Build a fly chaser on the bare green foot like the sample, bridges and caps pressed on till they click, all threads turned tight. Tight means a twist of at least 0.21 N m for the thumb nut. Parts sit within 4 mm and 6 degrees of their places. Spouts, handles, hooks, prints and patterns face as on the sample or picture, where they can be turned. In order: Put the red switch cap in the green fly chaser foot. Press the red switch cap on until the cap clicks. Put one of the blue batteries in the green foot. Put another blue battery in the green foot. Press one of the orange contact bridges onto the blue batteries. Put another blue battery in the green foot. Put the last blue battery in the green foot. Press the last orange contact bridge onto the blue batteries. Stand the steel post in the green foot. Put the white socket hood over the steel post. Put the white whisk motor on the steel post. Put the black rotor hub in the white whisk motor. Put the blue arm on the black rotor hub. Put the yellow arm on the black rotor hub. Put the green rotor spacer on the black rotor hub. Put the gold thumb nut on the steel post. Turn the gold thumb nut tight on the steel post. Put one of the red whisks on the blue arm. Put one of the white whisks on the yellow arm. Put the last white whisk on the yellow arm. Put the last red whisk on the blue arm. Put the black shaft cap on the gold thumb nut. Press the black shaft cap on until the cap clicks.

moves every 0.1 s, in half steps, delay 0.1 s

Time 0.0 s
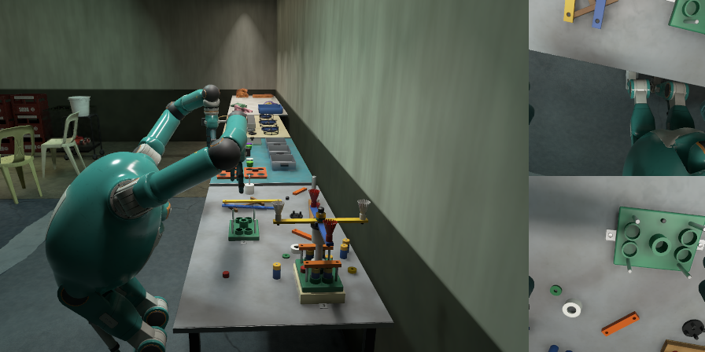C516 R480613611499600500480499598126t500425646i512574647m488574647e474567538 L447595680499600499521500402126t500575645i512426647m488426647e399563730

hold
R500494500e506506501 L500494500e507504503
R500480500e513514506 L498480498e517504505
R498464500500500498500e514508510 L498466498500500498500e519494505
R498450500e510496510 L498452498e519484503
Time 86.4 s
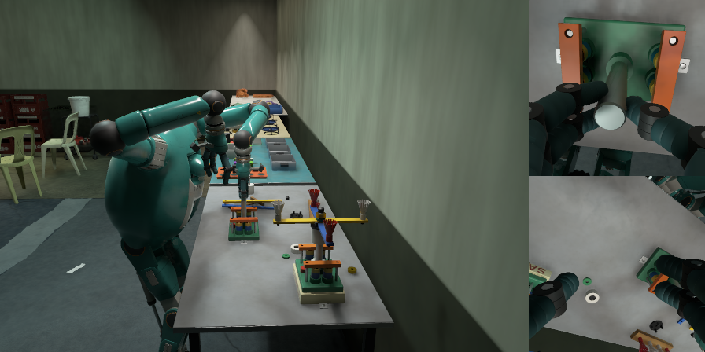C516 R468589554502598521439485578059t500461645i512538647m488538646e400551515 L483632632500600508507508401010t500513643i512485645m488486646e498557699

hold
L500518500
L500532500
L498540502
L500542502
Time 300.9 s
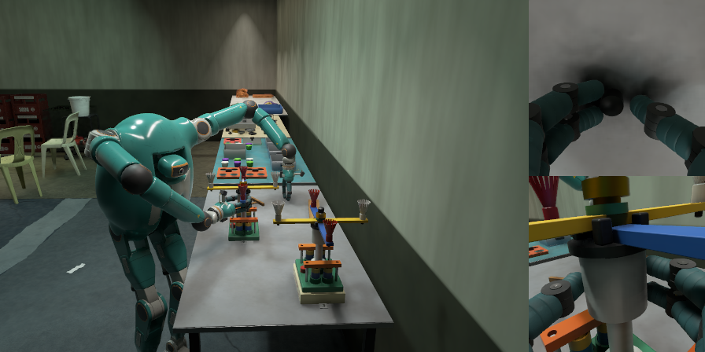C516 R482637631559494581581503441042t500468645i512528646m488528646e406590548 L533667729499600501514501401019t500518646i512483647m488483647e484564762

Lt500495500i500505500m500505500
Lt500495500i500505500m500505500
Lt500499500i500505500m500506500
Lt500496498i500503499m500503499
Lt500490496i500507497m500507497
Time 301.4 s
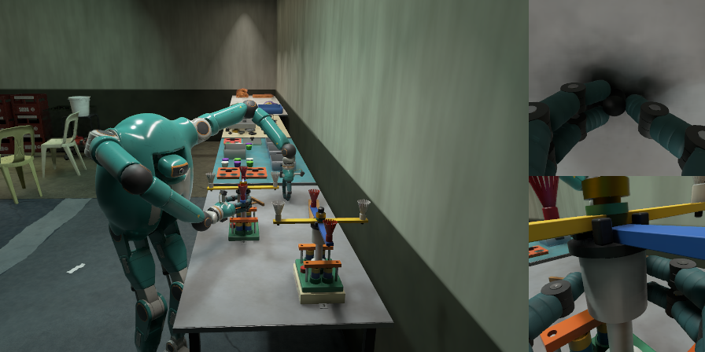C516 R482637631559494581581503441042t500468645i512528646m488528646e406590548 L533667729499600501514501401010t500515646i512487647m488487647e484564762

L500498500t500484493i500510495m500510495
R502502500502498502500 L500484500t500483492i500511495m500511495
R502504498505498503500 L503464495i500512495m500512495
L505436485t500484493
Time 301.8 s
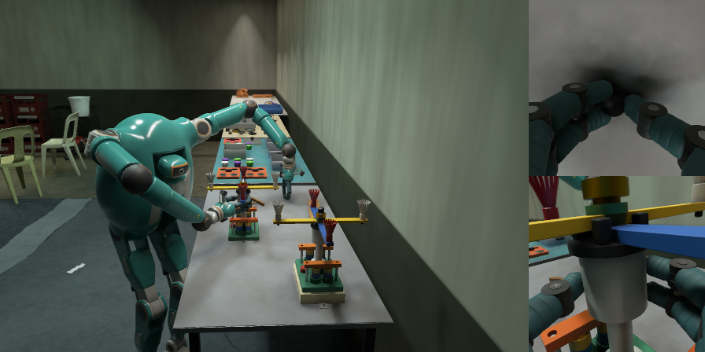C516 R482637631558493581581503442042t500468645i512528646m488528646e406590548 L533666729499600501514501401007t500513645i512488646m488488647e484563762

L507414470500502498500
R500500500498500500500 L503410453500504500500
R500498500498500498500 L500418435
R500498500498500498500 L496430421500504500500
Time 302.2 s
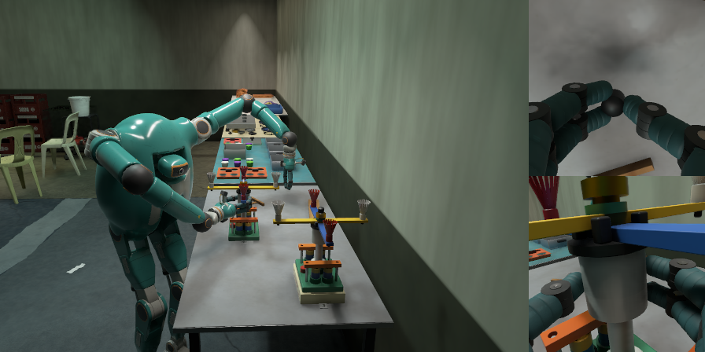C516 R482637631558493581581504442042t500468645i512528646m488528646e406590548 L533649723500600501512501401007t500512645i512488646m488488647e481557762

L490438414500504500500
L481446410498504500500
L477454407498504500500
L472460404500504500500
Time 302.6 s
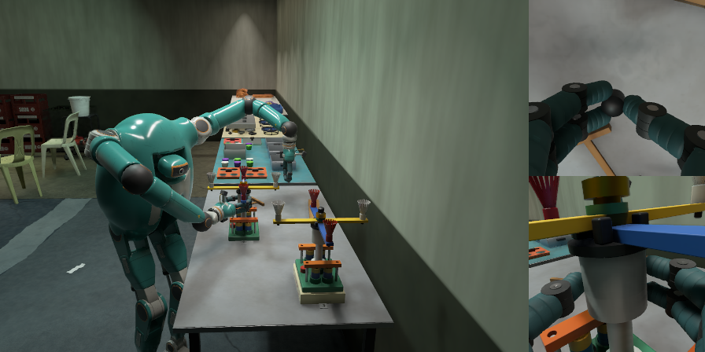C516 R482637631558494581581503442042t500468645i512528646m488528646e406590548 L531635705500600501509501400007t500512645i512488646m488488647e484559760

L468462404500504500500e544534461
L462462407500504500500e542526454
L459460410500504502500
L455462411498504502500
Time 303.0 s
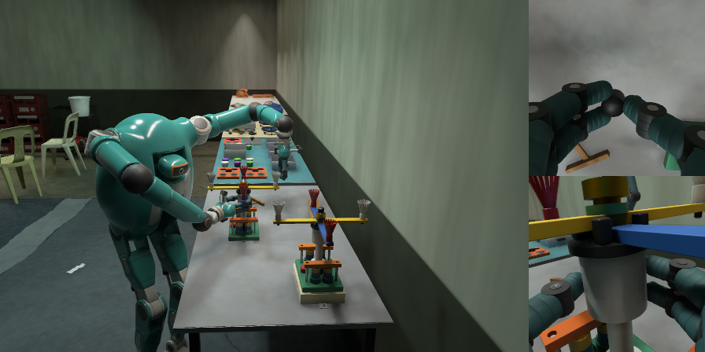C516 R482637631558494581581503442042t500468645i512528646m488528646e406590548 L524626684500600501506501400007t500512645i512488646m488488647e493567752

L451462411498504500500
L447462414500504500500
L446462416500504500500
L442462417498504502500
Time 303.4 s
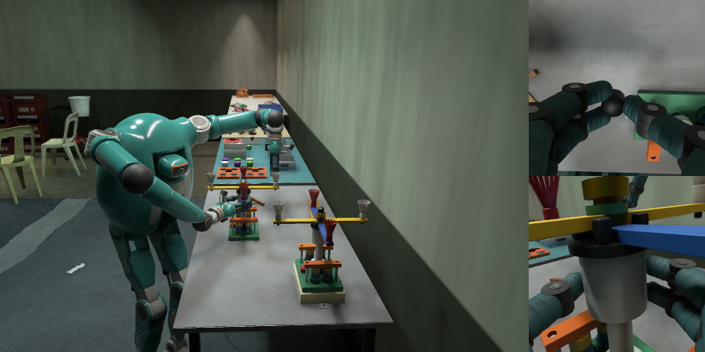C516 R482637631558494581581503442042t500468645i512528646m488528646e406590548 L513618665500600501503501400007t500512645i512488646m488488647e502572738

L436462420498506502500e524488418
L433464425e517472417
L430468428500504500500e510460421
L425476435e506468422
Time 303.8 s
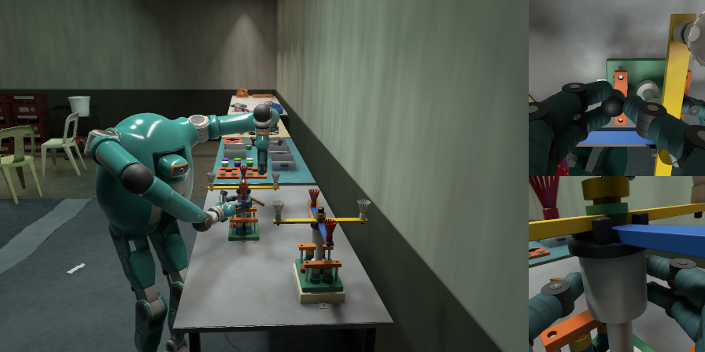C516 R482637631558493581581503442042t500468645i512528646m488528646e406590548 L499609648500600501499501400007t500512645i512488646m488488647e508570719

L424480443498502500500e503480426
L440498460498502502500
L462508481
L482508493
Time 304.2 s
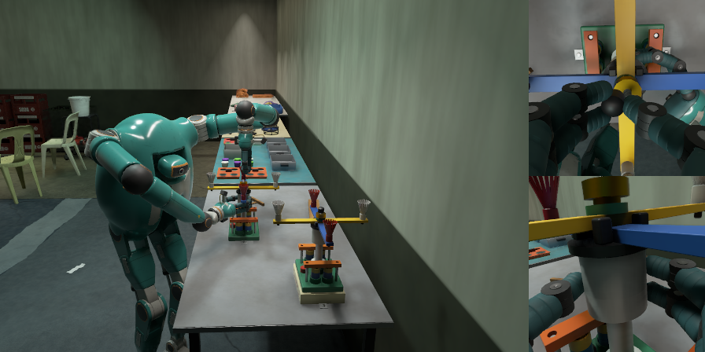C516 R482637631558493581581503442042t500468645i512528646m488528646e406590548 L484606636500600501497501400007t500512645i512488646m488488647e508565704

hold
hold
hold
L503504495504500501500
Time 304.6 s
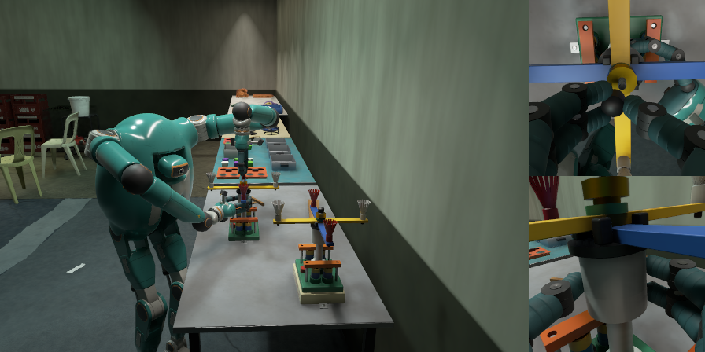C516 R482637631558494581581503442042t500468645i512528646m488527646e406590548 L482607635499600501497501400007t500512645i512488646m488488647e508566702

L506510489506500501500e497492484
L506512489e496484489
L505512493502500500500e497488494
R500500500 L502518498
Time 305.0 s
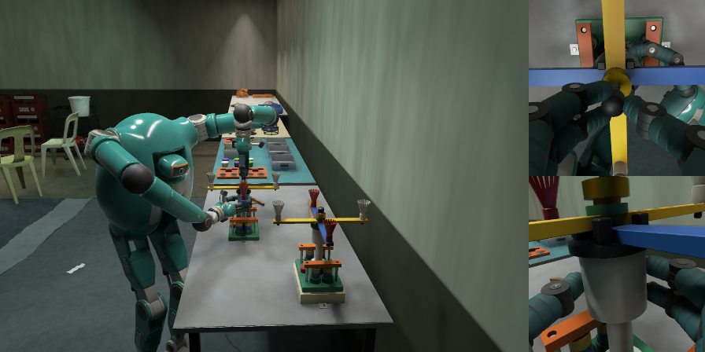C516 R482637631558493581581503442042t500468645i512528646m488527646e406590548 L483609633499600504498504400007t500512645i512488646m488488647e508564700

L500522498
L500518500
Lt500485494m500513495
hold
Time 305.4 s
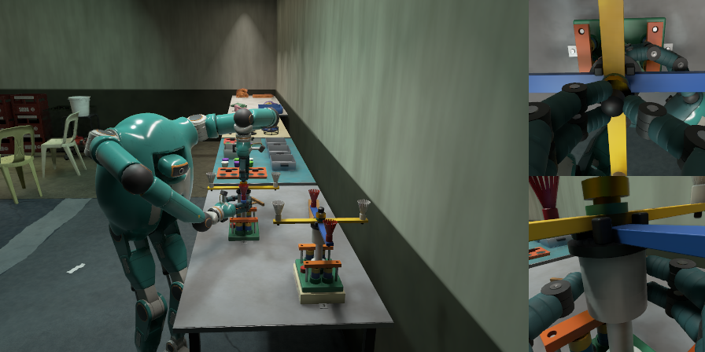C516 R482637631558493581581503442042t500468645i512528646m488527646e406590548 L483612633499600504498504400007t500512645i512488646m488488647e508565700

hold
Lt500492497i500506498m500507498
Lt500500499i500501500m500501500
Lt500501500i500499500m500499500
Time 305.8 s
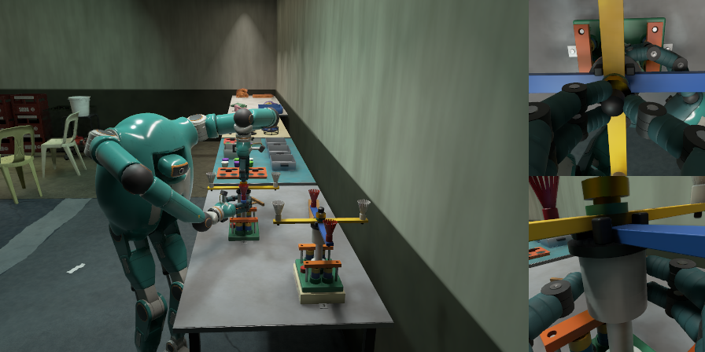C516 R482637631558493581581503442042t500468645i512528646m488527646e406590548 L483612633499600504498504400008t500513646i512488647m488488647e508565700

Lt500502500i500497500m500497500
L500492500498500498500t500503499i500497499m500497499
L500486500494500499500
L500488500494500499500i500498500m500498500
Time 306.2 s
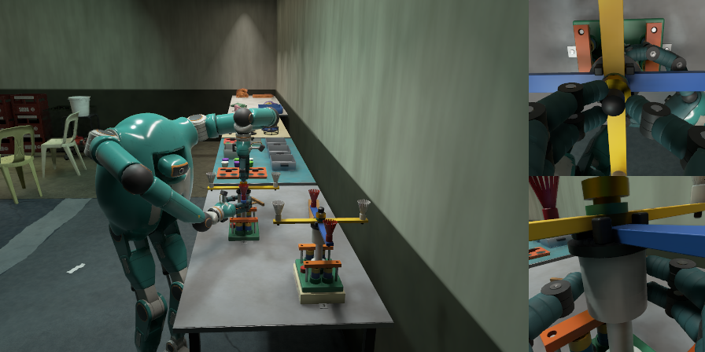C516 R482637631558493581581503442042t500468645i512528646m488527646e406590548 L483611633500600503498503400014t500516645i512485646m488485647e508565700

Lt500501500m500498500
Lm500499500
hold
Lt500497501i500504500m500505500
Li500505500
Lt500496500i500505500m500505500
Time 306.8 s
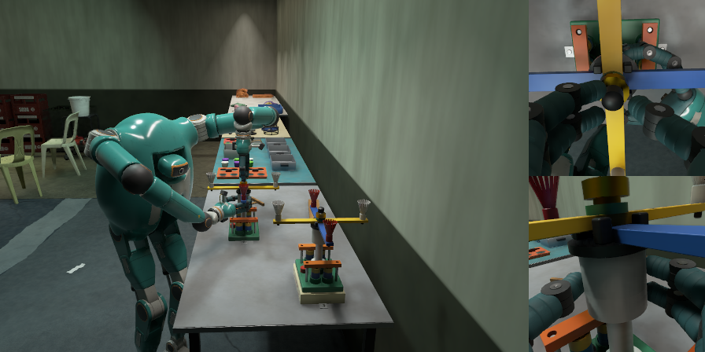C516 R482637631558493581581503442042t500468645i512528646m488528646e406590548 L483610633500600501498501400016t500517645i512484647m488484647e508565702

Lt500495500i500505500m500505500
Lt500495500i500505500m500501500
L500502500t500495500i500501500
Lt500496498i500504498m500505498
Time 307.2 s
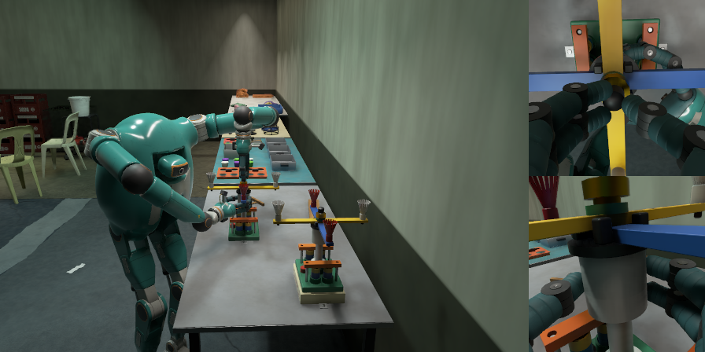C516 R482637631558493581581503442042t500468645i512528646m488528646e406590548 L483610633500600501498501400006t500512646i512489647m488488647e508565702

Lt500496497i500505497m500507497
Lt500495498i500507498m500508498
Lt500495498m500506498
Li500505499m500505499
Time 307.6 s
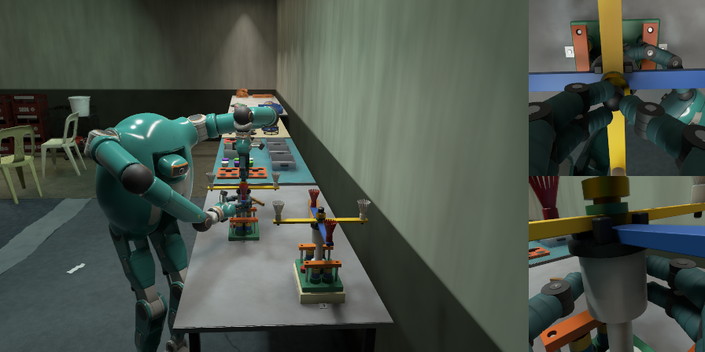C516 R482637631558493581581503442042t500468645i512528646m488528646e406590548 L483610633500600501498501400003t500511645i512491646m488490646e508565702

hold
L500504500
L500510500
L500518500
L500526500
L500530500
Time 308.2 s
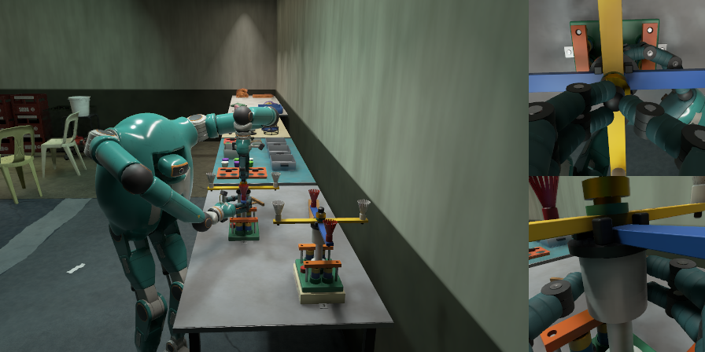C516 R482637631558494581581503442042t500468645i512528646m488528646e406590549 L483611633500600500498500400003t500510645i512491646m488491647e508565702

L500530502
hold
L502528502
hold
L502526502t500497499i500504499m500504499
L502516502t500499500i500501500m500502500
Ri500489498m500489497 L502504502t500501500i500499500m500499500
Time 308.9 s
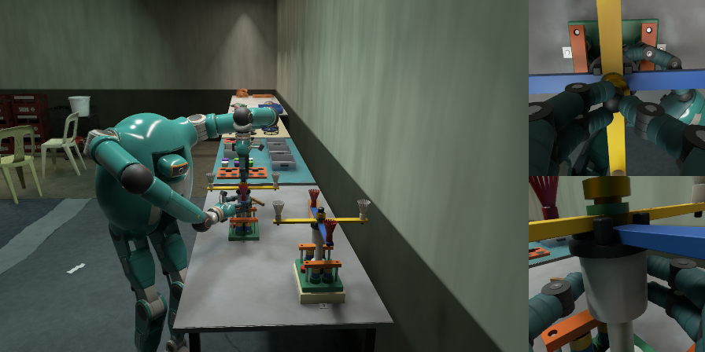C516 R482637631558493581581504442042t500469645i512528646m488528647e406590549 L483611633500600500498500400003t500510644i512491646m488490646e508565702

L500504502t500502500i500498500m500498500
L500504502t500504500i500496500m500496500
Lt500505500i500495500m500495500
L502498500t500515501i500484500m500485500
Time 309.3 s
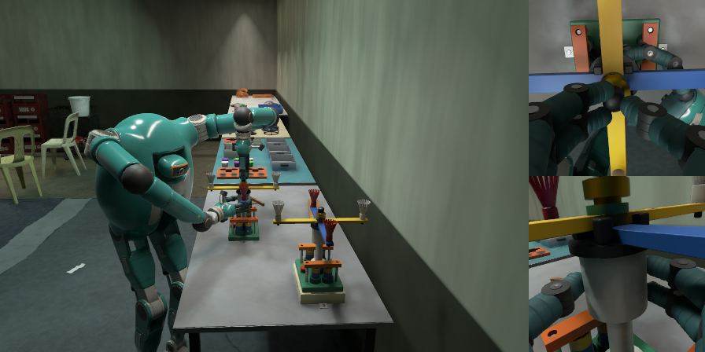C516 R482637631558493581581504442042t500468645i512528647m488528646e406590548 L483611633500600501498501400007t500513644i512489646m488488646e508565702

L514468499t500522501i500473500m500474500
L528438499t500526501i500463499m500466499
L547426499t500520500i500477500m500478500e493462505
L561432499i500490500m500490500e489452508
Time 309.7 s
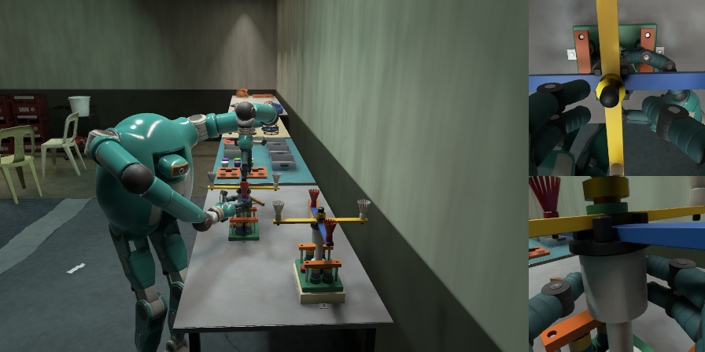C516 R482637631558494581581503442042t500468645i512528647m488527646e406590548 L486604633500600501498501400049t500532645i512466646m488467646e508562702

L569440497t500505500i500500501e489456506
L567448500i500502501e488460502
L551476501e492474501
L533496500502500498500i500501500
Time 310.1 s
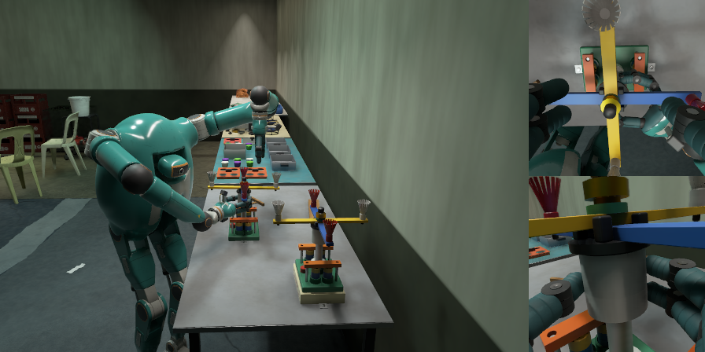C516 R482637631558494581581503442042t500468645i512528647m488527646e406590548 L500590633499600501497501400071t500544645i512456647m488456646e505553704

L516504499
hold
hold
hold
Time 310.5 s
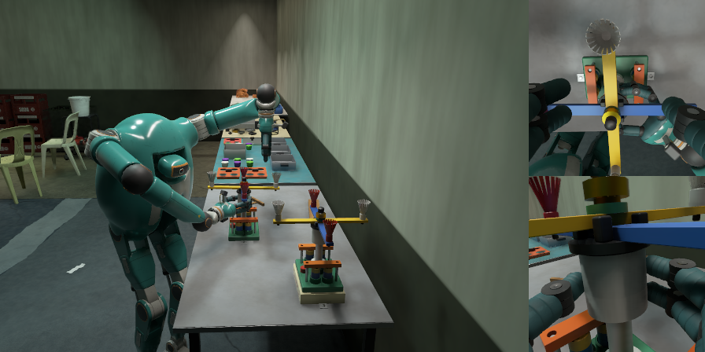C516 R482637631558494581581503442042t500468645i512528647m488527646e406590548 L504590632500600501497501400071t500544645i512457647m488456646e505552704

hold
hold
L500502498
hold
hold
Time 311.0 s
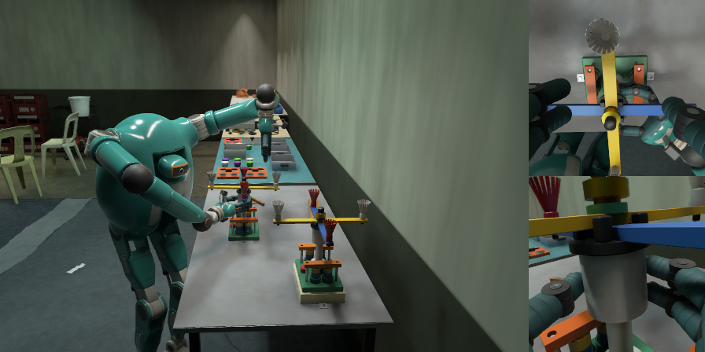C516 R482637631558494581581503442042t500468645i512528647m488527646e406590548 L504590632500600501497501400071t500544645i512457647m488456646e505552703

hold
R500504500509502496500
R498506500517504491500
R498506498513504494500
hold
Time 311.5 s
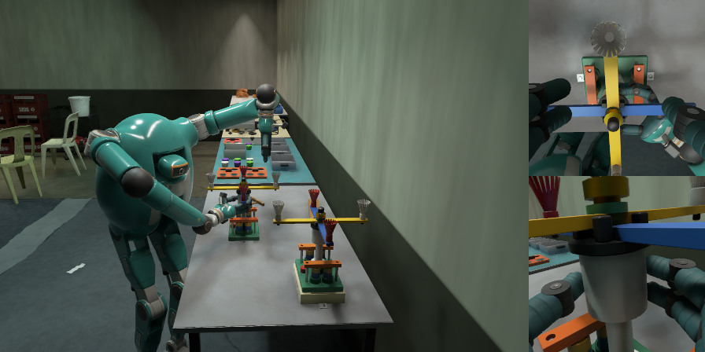C516 R482638631559487580581504441042t500468645i512528647m488527646e405594549 L504590632500600501497501400071t500544645i512457647m488456646e505552703

R500500500496500501500
R500498500492498503500
R500498500
hold
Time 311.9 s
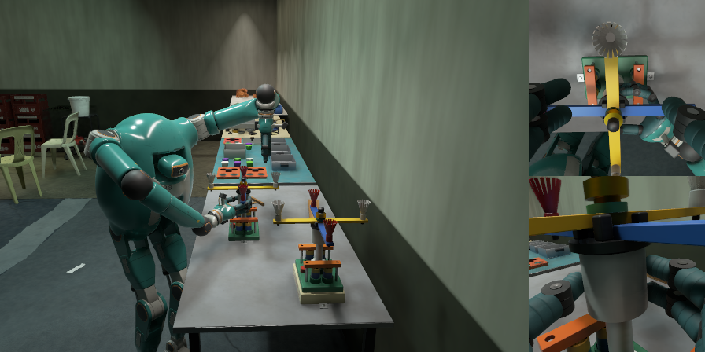C516 R482638631559487580580504441042t500468645i512528647m488527646e405594549 L504590632500600501497501400071t500544645i512457647m488456646e505552703

hold
Rt500507499i500494499m500495499
Rt500499500i500499500m500499500
Rt500498500i500502500m500502500
R498498498t500498500i500503500m500503500
R492500491t500497500i500504500m500504500e497492496
R484504479t500493500i500509500m500509500e490490492
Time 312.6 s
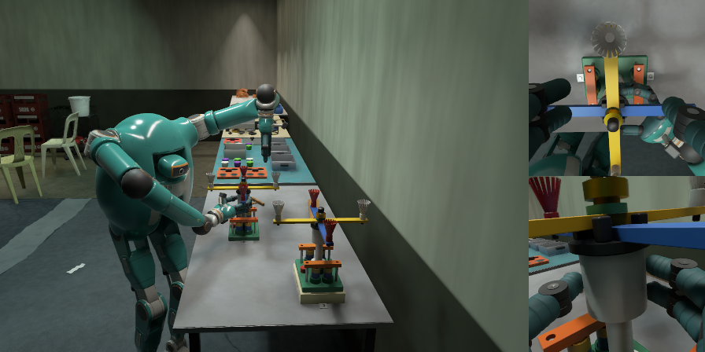C516 R482637631559488580581504441046t500466645i512530647m488529647e405594548 L504590632500600501497501400071t500544645i512457647m488456646e505552703

R472506460t500491500i500511500m500511500e476490480
R459510443t500494500e462488472
R451512432e458486469
R450510428e456484470
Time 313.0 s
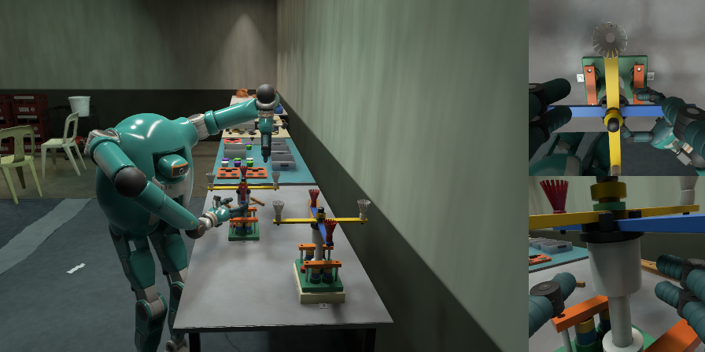C516 R476639623559488580581504441064t500458645i512539647m488539647e400591544 L504590632500600501497501400071t500544645i512457647m488456646e505552703

R451512432e456488474 L500502500
R456508437e461488477
R467506453e471492485
R478506471e482496491
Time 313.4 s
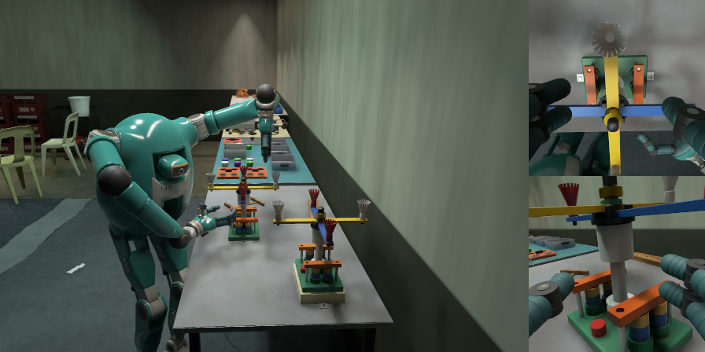C516 R465641608559488580581504441066t500458645i512541647m488541647e391588539 L504590632500600501497501400071t500544645i512457647m488456646e505552703

R492500487
R498502498
hold
hold
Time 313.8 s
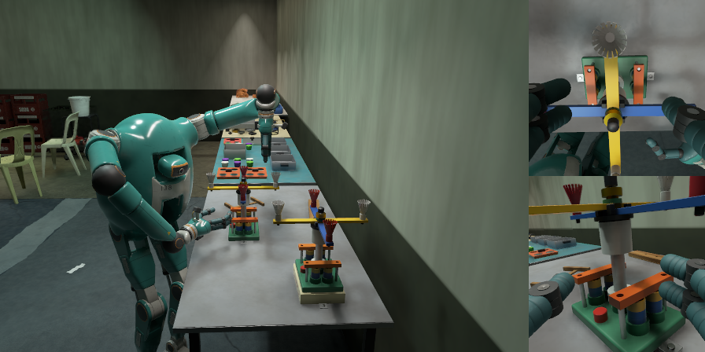C516 R462641604559488580581504441066t500458645i512541647m488541647e388587537 L504590632500600501497501400071t500544645i512457647m488456646e505552703

hold
hold
hold
hold
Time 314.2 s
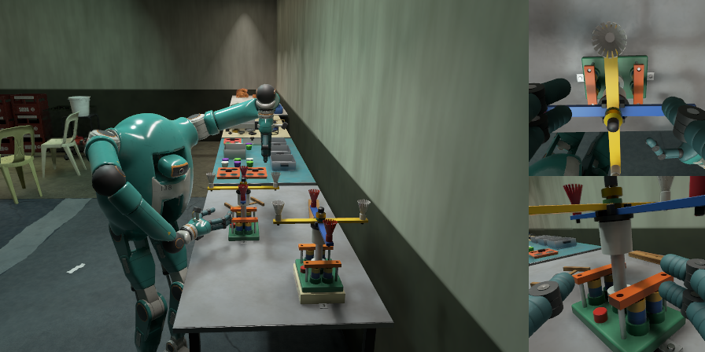C516 R462641604559488580581504441066t500458645i512541647m488541647e388588537 L504590632500600501497501400071t500544645i512457647m488456646e505552703

hold
hold
